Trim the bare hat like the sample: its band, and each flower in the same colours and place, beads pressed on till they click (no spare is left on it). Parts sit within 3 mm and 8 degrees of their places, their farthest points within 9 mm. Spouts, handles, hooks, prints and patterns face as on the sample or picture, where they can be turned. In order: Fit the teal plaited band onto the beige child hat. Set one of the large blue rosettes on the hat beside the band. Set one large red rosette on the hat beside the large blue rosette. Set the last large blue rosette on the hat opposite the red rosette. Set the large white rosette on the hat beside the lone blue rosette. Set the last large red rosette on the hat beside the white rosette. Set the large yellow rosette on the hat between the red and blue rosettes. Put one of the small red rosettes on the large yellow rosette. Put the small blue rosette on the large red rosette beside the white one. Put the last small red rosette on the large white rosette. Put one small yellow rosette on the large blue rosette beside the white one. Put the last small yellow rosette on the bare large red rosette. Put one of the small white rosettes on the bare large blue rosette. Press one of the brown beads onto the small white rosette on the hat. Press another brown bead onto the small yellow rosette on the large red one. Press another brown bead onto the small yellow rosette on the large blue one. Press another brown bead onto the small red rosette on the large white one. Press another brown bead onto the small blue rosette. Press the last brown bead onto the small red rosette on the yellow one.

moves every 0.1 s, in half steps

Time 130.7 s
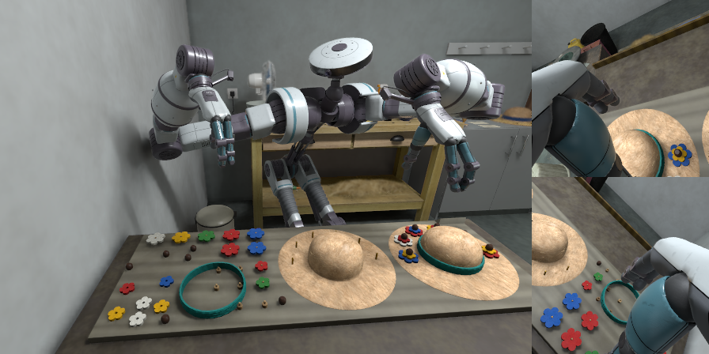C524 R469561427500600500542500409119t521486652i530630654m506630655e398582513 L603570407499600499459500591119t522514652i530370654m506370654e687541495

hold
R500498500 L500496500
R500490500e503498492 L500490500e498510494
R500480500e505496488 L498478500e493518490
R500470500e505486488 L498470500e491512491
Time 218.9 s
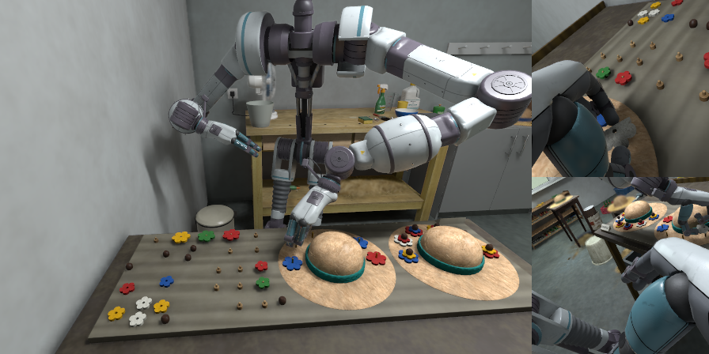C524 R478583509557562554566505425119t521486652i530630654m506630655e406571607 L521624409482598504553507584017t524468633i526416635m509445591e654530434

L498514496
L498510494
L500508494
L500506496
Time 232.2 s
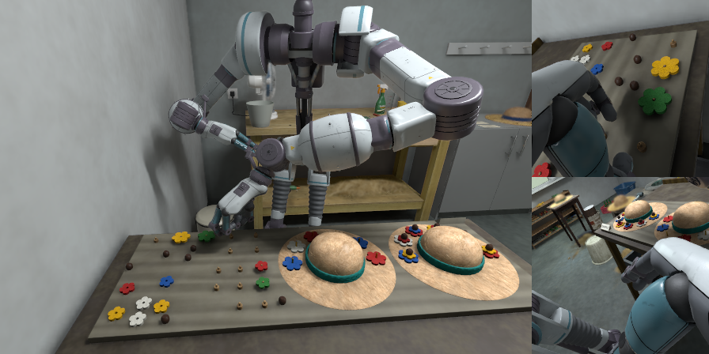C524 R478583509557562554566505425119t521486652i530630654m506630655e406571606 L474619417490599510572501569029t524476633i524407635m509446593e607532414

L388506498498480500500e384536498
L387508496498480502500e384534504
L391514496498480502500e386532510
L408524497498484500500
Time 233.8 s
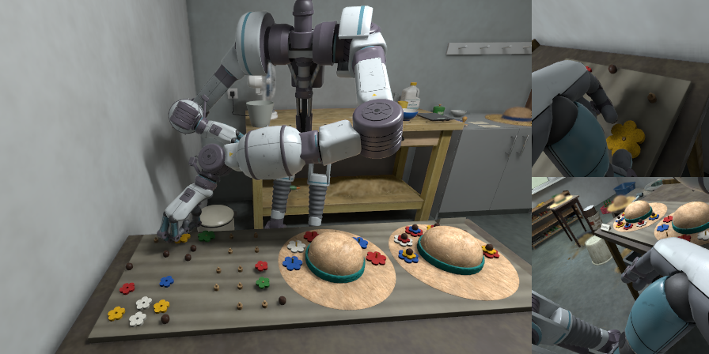C524 R478583509557562554566505425119t521486652i530630654m506630655e406571607 L435625418488599507556501583023t525472633i525412634m508446591e569544419

L496512502t500494499i501505499m500500498e492500503
L500516500t499500500i500501500m501500500
L500520502t500501501i500499501m500500501
L500520500t500503501m500500502
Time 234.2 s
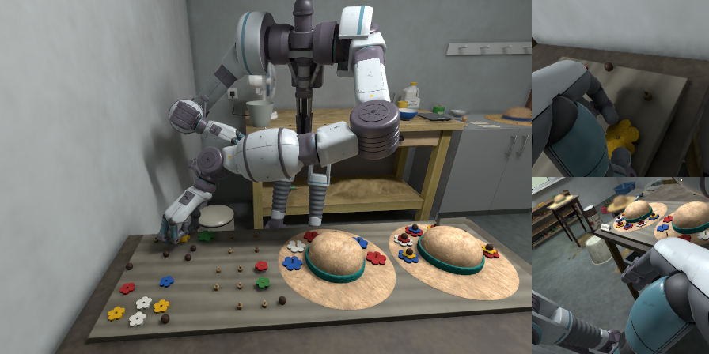C524 R478583509557562554566505425119t521486652i530630654m506630655e407571607 L434628419487599507556501583021t524471633i525413634m509446592e568545419

L500516500
L502510500
L500504500
hold
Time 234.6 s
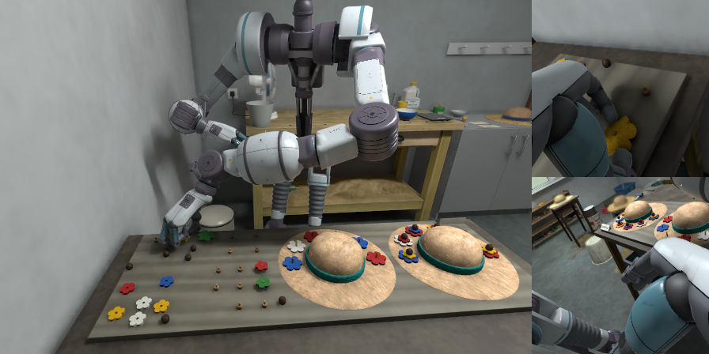C524 R478583509557562554566505425119t521486652i530630654m506630655e406571607 L434630419487599507556501583023t524472633i525412635m508446593e568546420

hold
hold
Lt500497500i500503500
Lt500498500m500500499
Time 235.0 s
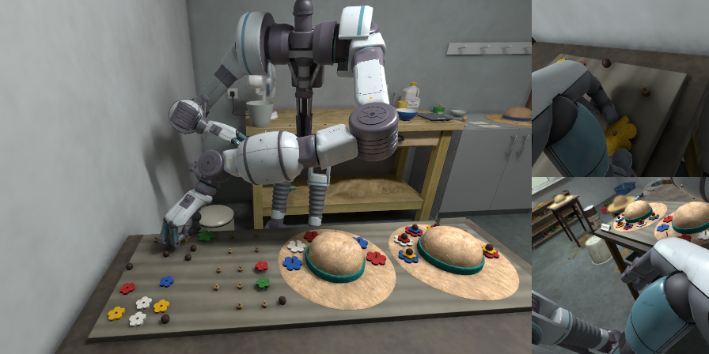C524 R478583509557562554566505425119t521486652i530630654m506630655e407571607 L434630419487599507556501583023t524472633i525412635m508446593e568546420

Lt500497499i500503499m500500496
Li500502499
L500498500t500497499i500502499m500500496
L500490498t500498500m500500496
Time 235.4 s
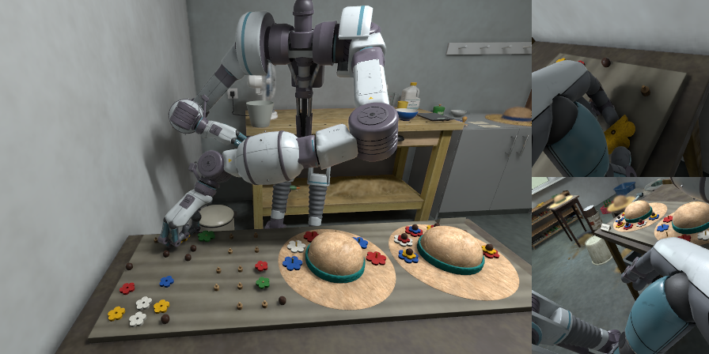C524 R478583509557562554566505425119t521486652i530630654m506630655e407571607 L434630419487599507556501583019t524470632i525414634m508446589e568547420

L500478498m500500496
L500468500t500499500i500501500m500500496e501480490
L500470500t500499500
Lm500500499
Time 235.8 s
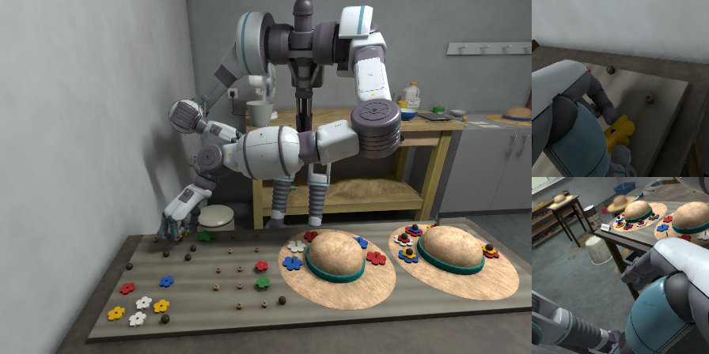C524 R478583509557562554566505425119t521486652i530630654m506630655e406571607 L434625418487599507556502583017t524468632i526416634m509446584e568544419

L500496500i500501500m500500501
hold
Lm500500502
Li500500501m500500502
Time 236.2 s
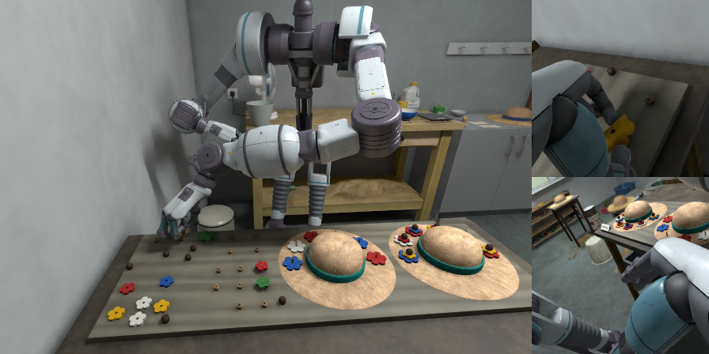C524 R478583509557562554566505425119t521486652i530630654m506630655e406571607 L434624418487599507556501583016t524467632i526416634m509446585e569543418

L500496500t500501501m500500503
L504478500500506500500i500499500
L514458501500514500500m500500502
L546456501500522500500m500500502e556456476
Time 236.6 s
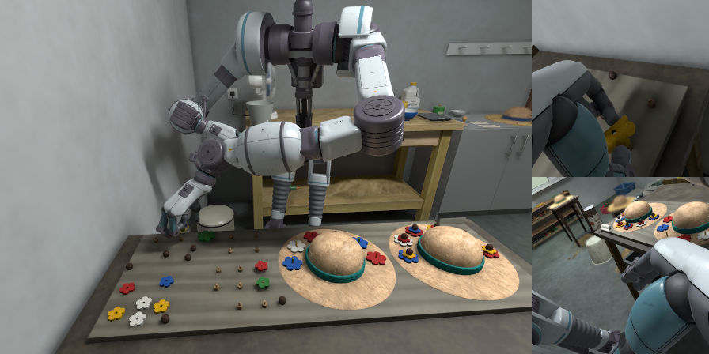C524 R478583509557562554566505425119t521486652i530630654m506630655e406571607 L435620418488599507560502580017t524468633i526415635m508446588e571541417

L580470502500526500500e590456473
L606484500502530500500e613458478
L614494502504532500500m500500501e619460485
L616496500502534500500e620452491
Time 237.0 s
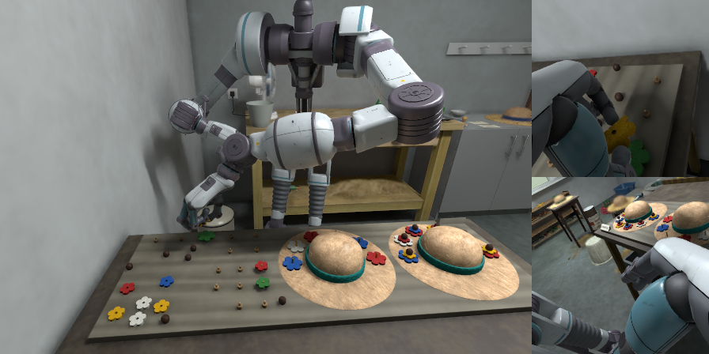C524 R478583509557562554565505425119t521486652i530630654m506630655e407571607 L451616419489599508573502569017t524468633i526415635m508446589e591532413

L616500502502534500500e614450498
L614502502502534500500e608446500
L614500502504534500500e601440505
L616502502504532498500e593432507
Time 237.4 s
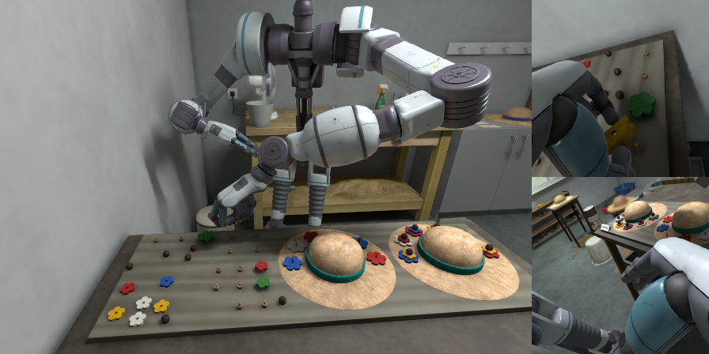C524 R478583509557562554565505425119t521486652i530630654m506630655e407571607 L477615419492599510588502547018t524469633i526415635m508446590e613522413

L616500502502532498500e585422508
L614502502502534500500
L612502502504534500500
L604498500504530498500m500500501
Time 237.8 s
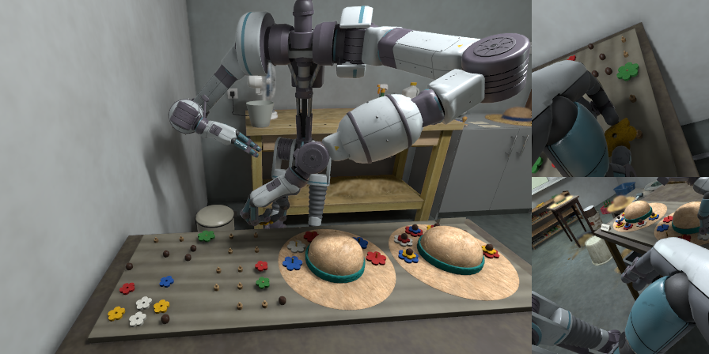C524 R478583509557562554566505425119t521486652i530630654m506630655e406571607 L497616420494599512596503528018t524468633i526415635m508446590e629507415

L596500503504528498500e508382497
L586502502502524498500e490386495
L574500497500520498500e506426504
L564502499502518498500e543494519
